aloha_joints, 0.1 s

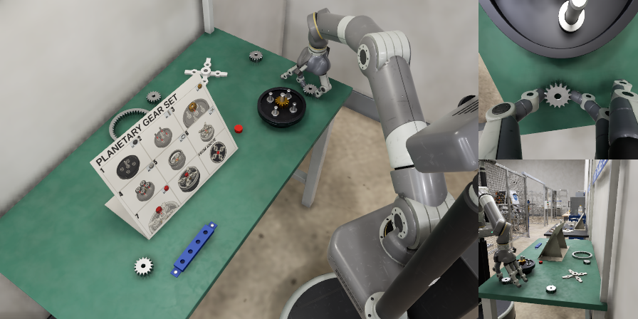R joints 14 60 3 63 -21 67 -47, 753 -146 24, 0 0 -100, 95 31 0, 45, tips 0 -36 176, 30 108 170, 0 32 178, -30 108 170. Torso joints 797. Base. Camera -195 558 1199, 53 -23 -82, -41 -91 -1
[0.239, 1.050, 0.057, 1.095, -0.375, 1.166, -0.813, 0.30, 0.000, -0.036, 0.176, 0.030, 0.108, 0.170, 0.000, 0.032, 0.178, -0.030, 0.108, 0.170, 0.797, 0.000, 0.000, 0.000]

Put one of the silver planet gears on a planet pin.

[0.239, 1.041, 0.057, 1.097, -0.377, 1.174, -0.816, 0.20, 0.000, -0.024, 0.173, 0.030, 0.108, 0.169, 0.000, 0.014, 0.173, -0.030, 0.108, 0.169, 0.797, 0.000, 0.000, 0.000]
